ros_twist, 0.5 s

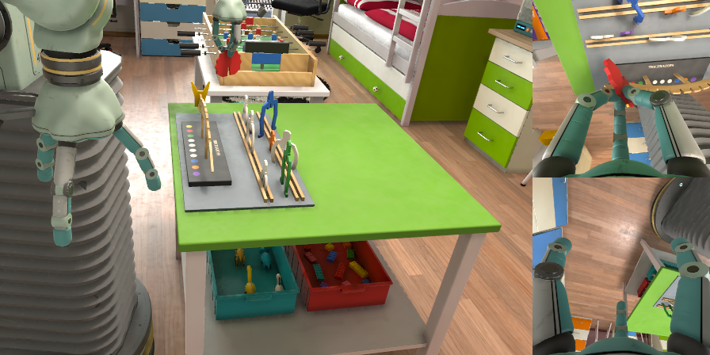R 335 -455 318, 0 0 -100, 0 100 0, 142, tips 0 -82 147, 71 41 147, -71 41 147. L 430 426 259, 0 0 -100, 62 -78 1, 0, tips 0 10 146, 2 -6 143, -4 -5 145. Base. Camera 538 -944 650, 2 86 -51, 100 2 9

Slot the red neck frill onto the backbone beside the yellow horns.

right_twist: {linear: {x: 0.000, y: 0.000, z: 0.000}, angular: {x: 0.00, y: 0.00, z: 0.00}}
right_gripper: {position: 0.142}
right_thumb: {thumb_x: 0.000, thumb_y: 0.000, thumb_z: 0.000}
right_index: {index_x: 0.000, index_y: 0.000, index_z: 0.000}
right_middle: {middle_x: 0.000, middle_y: 0.000, middle_z: 0.000}
left_twist: {linear: {x: -0.105, y: -0.085, z: 0.000}, angular: {x: -0.01, y: 0.00, z: -0.72}}
left_gripper: {position: 0.040}
left_thumb: {thumb_x: 0.000, thumb_y: 0.000, thumb_z: 0.000}
left_index: {index_x: 0.000, index_y: 0.000, index_z: 0.000}
left_middle: {middle_x: 0.000, middle_y: 0.000, middle_z: 0.000}
cmd_vel: {linear: {x: 0.000, y: 0.000}, angular: {z: 0.000}}
